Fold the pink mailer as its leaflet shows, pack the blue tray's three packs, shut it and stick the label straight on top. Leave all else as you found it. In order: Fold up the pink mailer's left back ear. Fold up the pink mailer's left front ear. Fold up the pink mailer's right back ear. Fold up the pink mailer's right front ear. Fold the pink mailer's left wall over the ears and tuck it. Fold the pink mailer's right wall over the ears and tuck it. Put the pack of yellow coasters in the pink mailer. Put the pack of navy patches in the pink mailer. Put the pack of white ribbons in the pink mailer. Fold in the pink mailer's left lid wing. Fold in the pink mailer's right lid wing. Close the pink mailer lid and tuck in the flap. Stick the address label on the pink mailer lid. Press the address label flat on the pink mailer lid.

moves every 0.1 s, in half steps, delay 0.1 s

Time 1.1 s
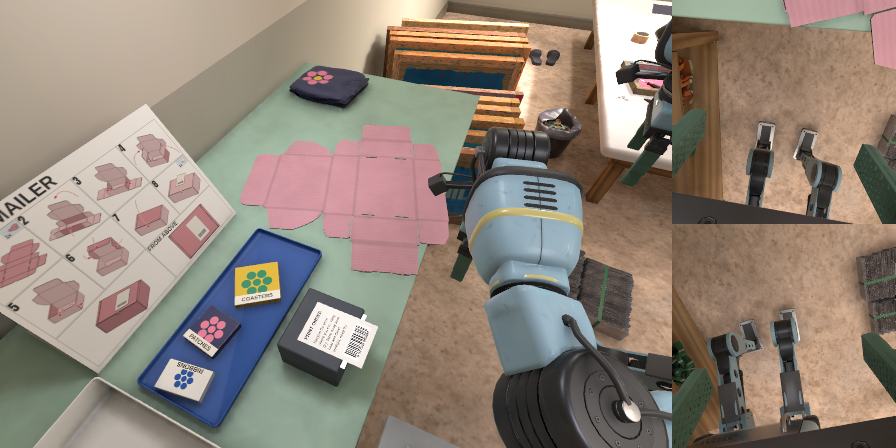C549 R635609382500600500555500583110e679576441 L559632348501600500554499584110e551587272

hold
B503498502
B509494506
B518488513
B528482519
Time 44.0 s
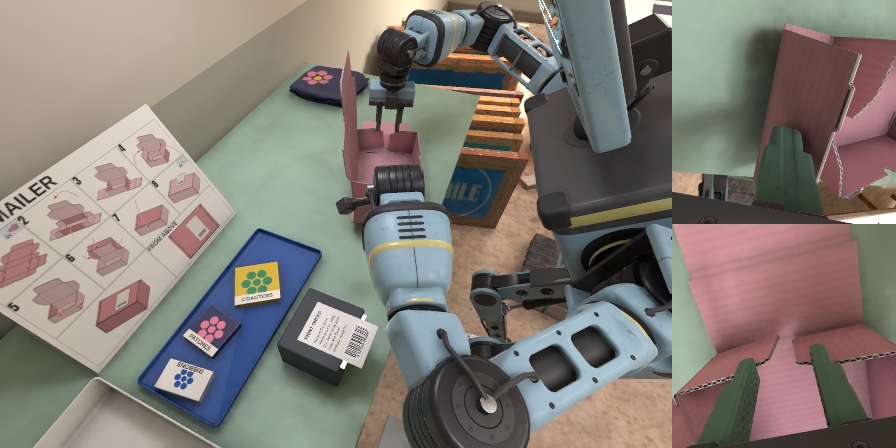C549 R535644464499600500599501490039e600593505 L527640381506584554509446584000e531600276

hold
hold
L497516488
L495530474
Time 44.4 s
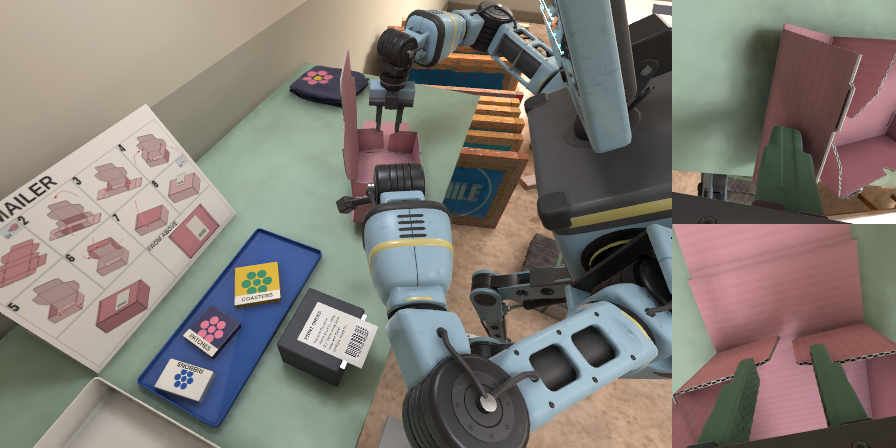C549 R535644464499600500599501490039e600593505 L527640381506584554509446584000e531600276

L494532468
L494520468497500499500
L495484474482500499500
L498450486467500504500
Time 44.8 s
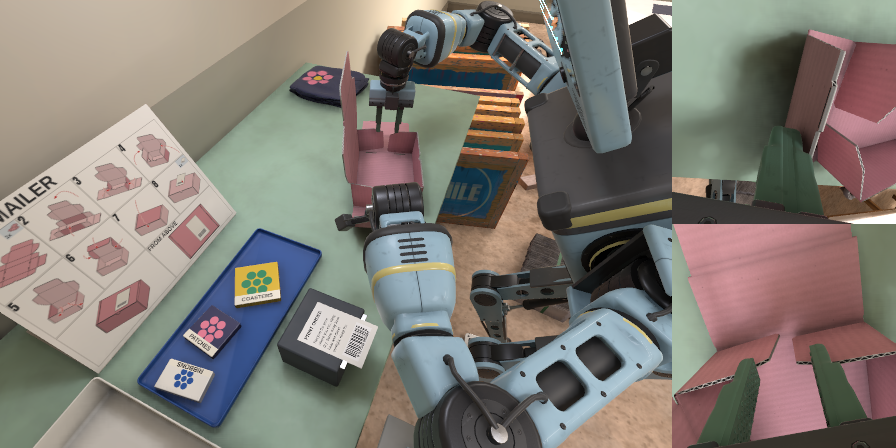C549 R535644464499600500599501490038e600593505 L526645375506584554509446584000e534603269

L513452525461498511500
L529478559462496517500e470422617
L534506570462496522500e476428636
L531526563462496522500e486446638
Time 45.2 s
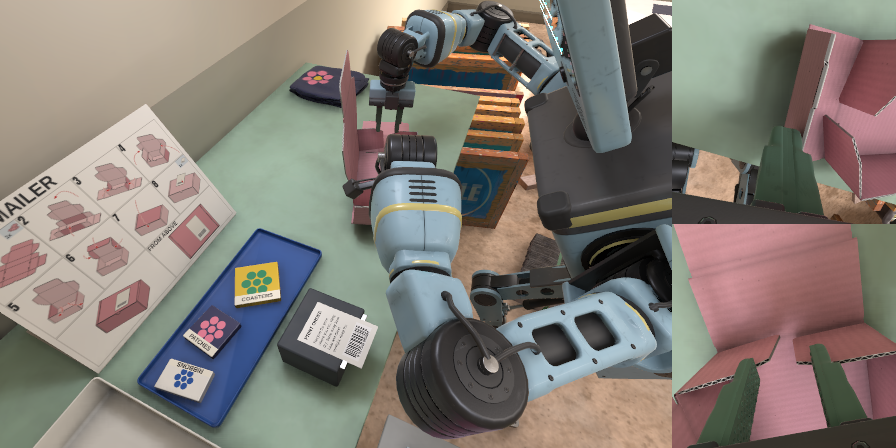C549 R534644464499600500599501490039e600593505 L529637379499595530510470595000e529590285

L524558542464498518500e491476621
L515578528471498518500e495496601
L512560550482500515500e499504595
L511526583495500509500e508500600
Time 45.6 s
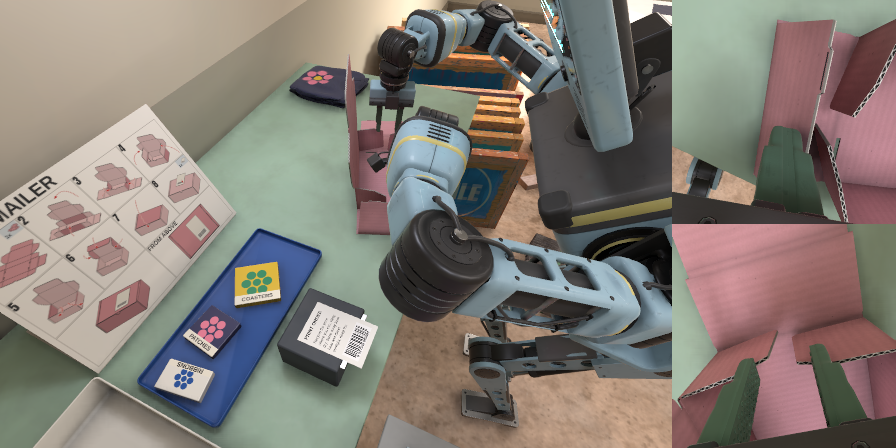C549 R535644464499600500599501490038e600593505 L534647388484599504511498599000e527583311

L511508592500500504500
L507502569
L497502493
L479500424
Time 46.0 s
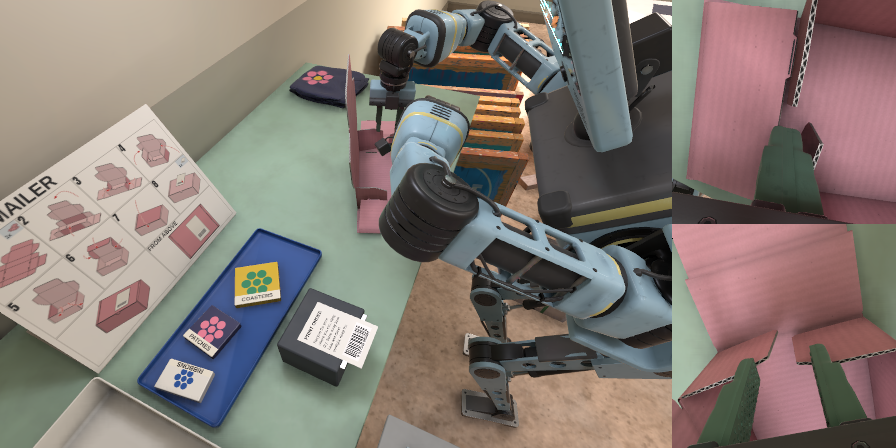C549 R535644464499600500599501490038e600593505 L536651404480598501511501599000e529583330

L439498418
L408498456e491510436
R501522502 L420502517e498506501
L456502564
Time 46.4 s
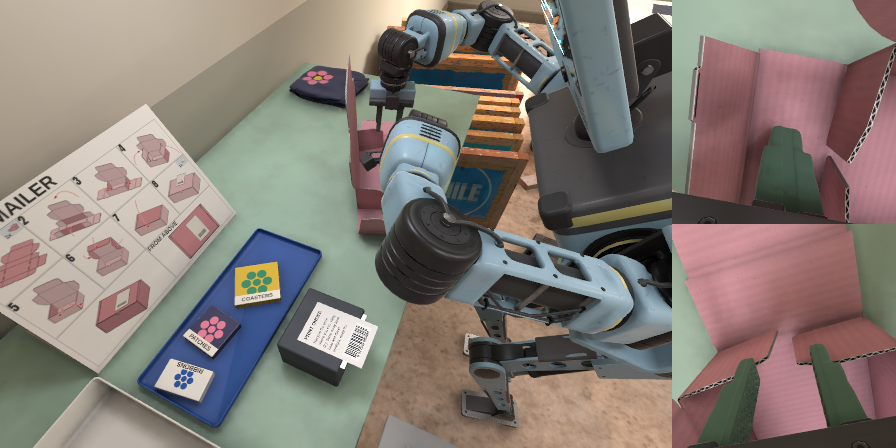C549 R535644464499600500599501490039e600593505 L528650391480598502511500599000e526585315

L489502586
L502500576
L503498503
L501488429504500498500e493486426
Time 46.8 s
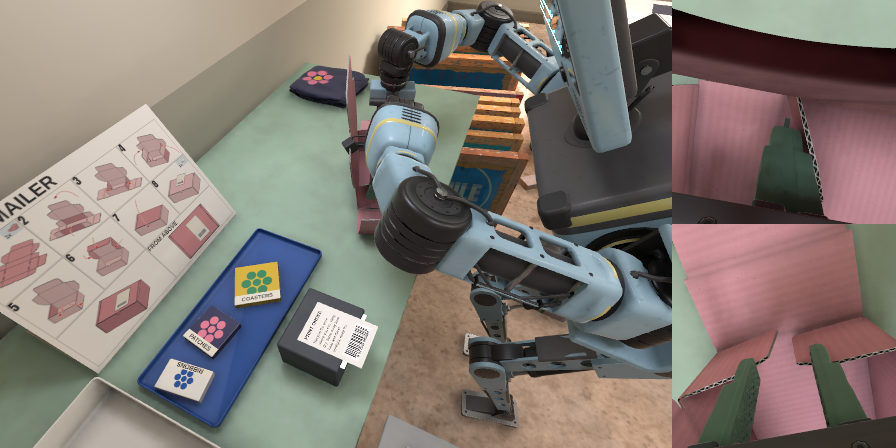C549 R535644464499600500599501490038e600593505 L520650405480598501511501599000e527587328

L508454411511500491500
L521428425519502483500
L521434425523502478500
L512458411526502479500
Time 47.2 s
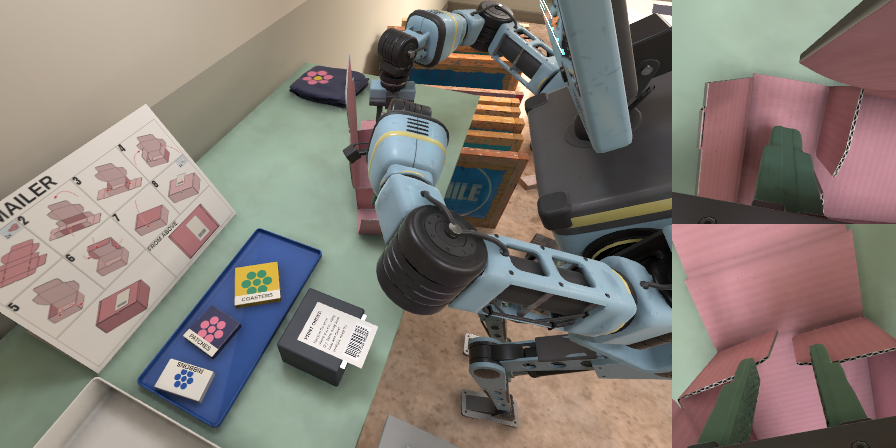C549 R535644464499600500599501490038e600593505 L522644392484598507511495599000e526584308

L503484400527504481500e526536350
L499506397527504481500e540550350
L496536409527502483500e546564369
L497564431527502488500
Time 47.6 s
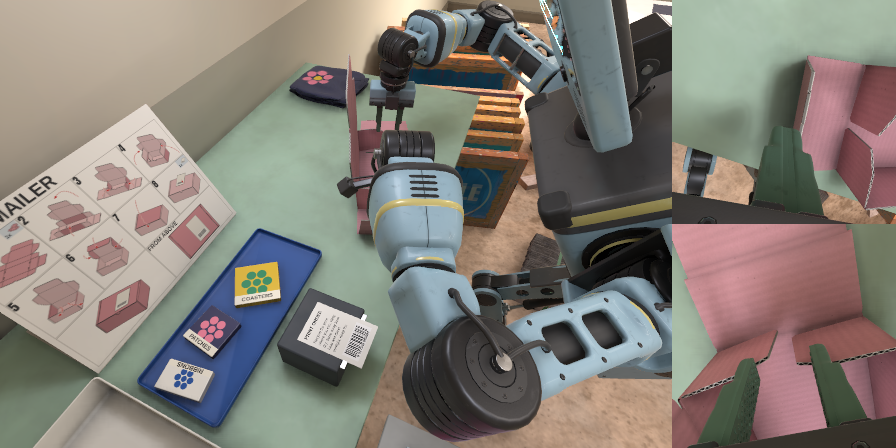C549 R535644464499600500599501490038e600593505 L524636372498596527511473596000e532591277

L498590466527502492500
L499598494523502496500
L499566503513500499500
L499524503
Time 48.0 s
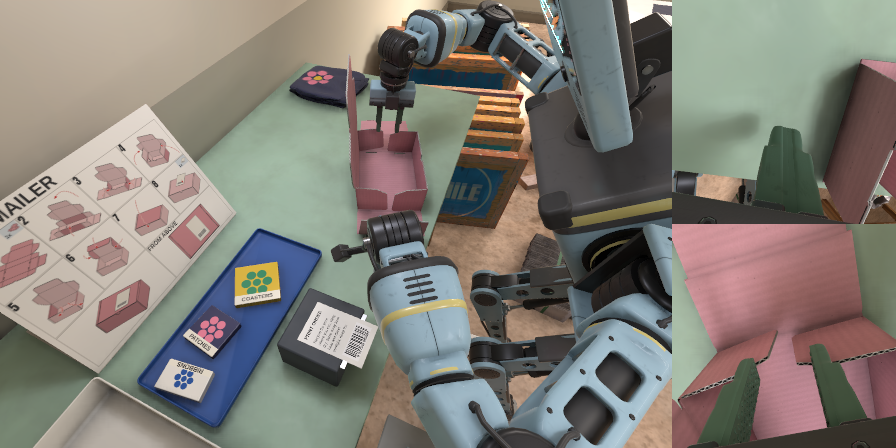C549 R535644464499600500599501490038e600593505 L524654360506588548510452587000e541606259

hold
hold
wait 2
L496502502
L495502502
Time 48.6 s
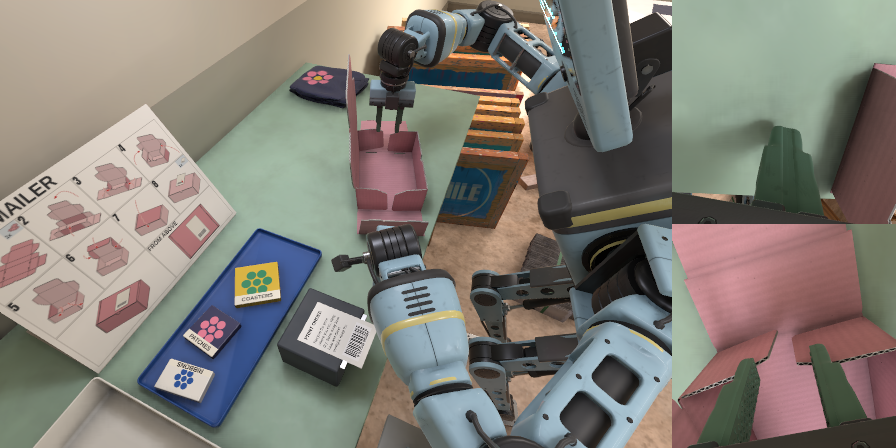C549 R535644464499600500599501490038e600593505 L524656360506587549509450586000e541608259

hold
hold
hold
L520484539504494498522e484484523
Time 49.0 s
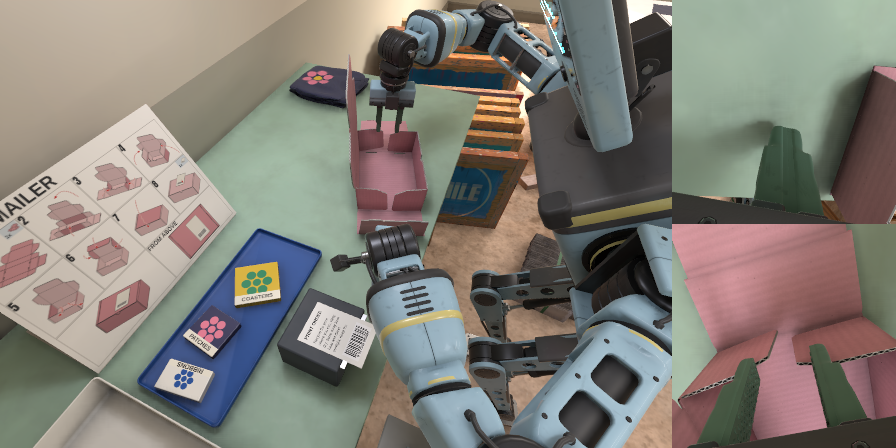C549 R535644464499600500599501490038e600593505 L524657360506587549509450586000e541608259

L537472571508490499540
L527476560509494500540
L508486532508498499540
L500488524508498499539
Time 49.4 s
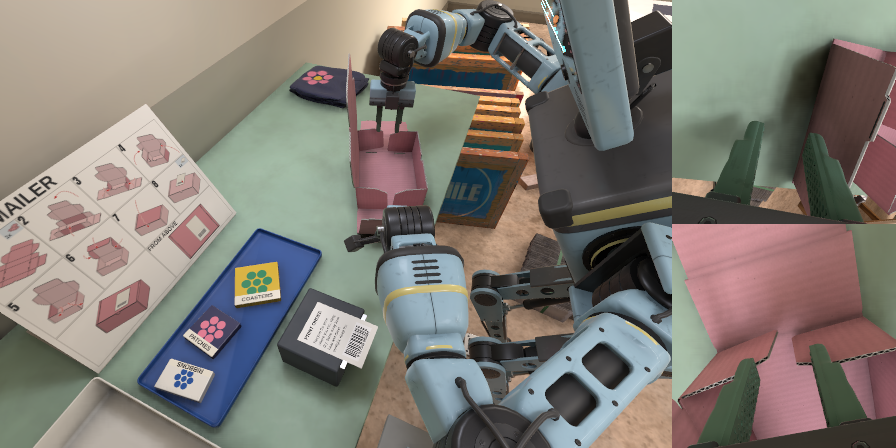C549 R535644464499600500599501490038e600593505 L529652371503584554505446584037e537605265

L501486532506500499500
L502486543504500500500
L500488548504500500500
L502488552e477488546
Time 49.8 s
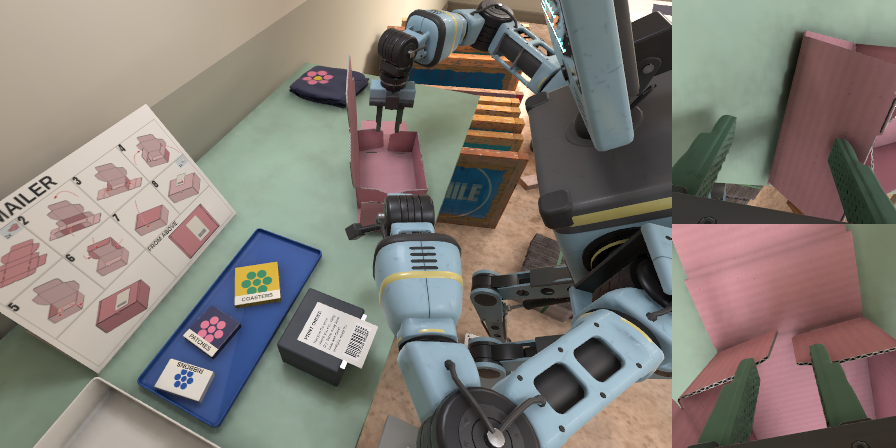C549 R535644464499600500599501490038e600593505 L530649378504582557505443582069e534605269

L502488552502500499500e478484548
L502488552
L503490549
L501496530
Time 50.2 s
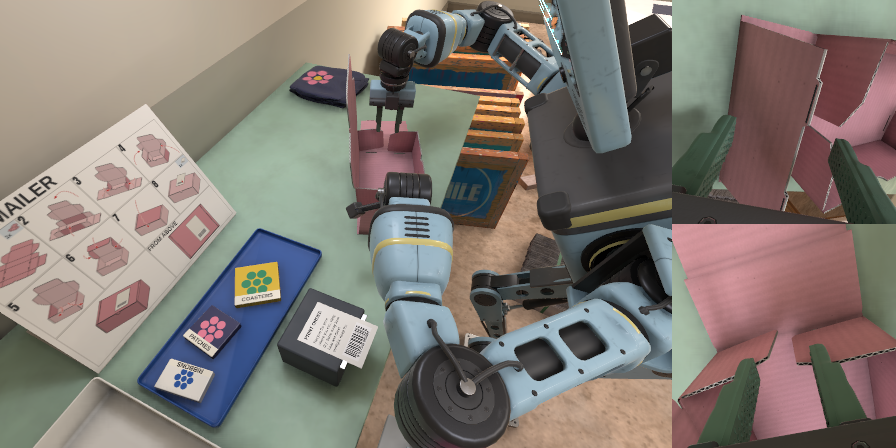C549 R535644464499600500599501490038e600593505 L530646389504581558504442581069e529602279

L499500512
hold
hold
hold
L498502501496500500540
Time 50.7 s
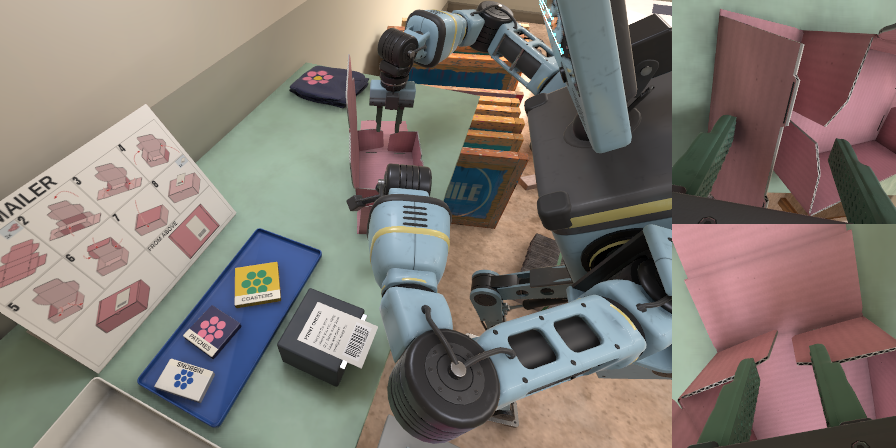C549 R535644464499600500599501490038e600593505 L531646392504581558504442581069e527602283

L498504501491500500500
L497522503489500500500
L499540507489500500500
L498542510489500500500
